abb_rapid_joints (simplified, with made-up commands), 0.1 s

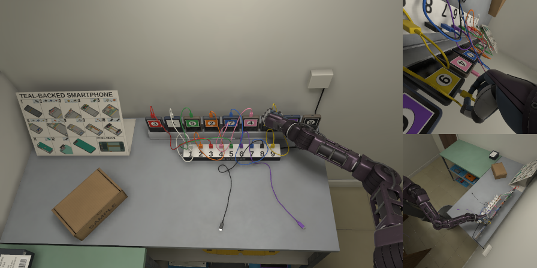R joints -41 53 55 81 13 -25 -31, 244 -775 176, -9 -96 -28, 100 -8 -4, 2, tips 16 28 90, 15 49 92, 5 37 54, -9 36 48, -19 35 44. Torso joints 726. Base. Camera 478 -52 1240, 4 -52 -85, -99 7 -8
MoveAbsJ [-41.1,52.7,54.5,81.3,13.4,-25.5,-31.3], v10, fine, tool0;
g_MoveTo 2.4;
Set_thumb [16.2,28.2,90.3];
Set_index [15.4,48.9,91.7];
Set_middle [5.1,37.5,53.8];
Set_ring [-8.6,35.9,48.0];
Set_little [-18.5,35.2,43.6];
Set_torso [725.6];
Set_base [0.0,0.0,0.0];

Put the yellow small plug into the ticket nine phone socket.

MoveAbsJ [-39.4,51.5,54.3,80.9,12.0,-24.0,-31.1], v80, fine, tool0;
g_MoveTo 0.0;
Set_thumb [21.1,58.0,65.2];
Set_index [23.4,21.9,64.7];
Set_middle [5.1,37.5,52.8];
Set_ring [-8.6,35.9,47.0];
Set_little [-18.3,35.2,43.9];
Set_base [0.2,0.1,0.0];
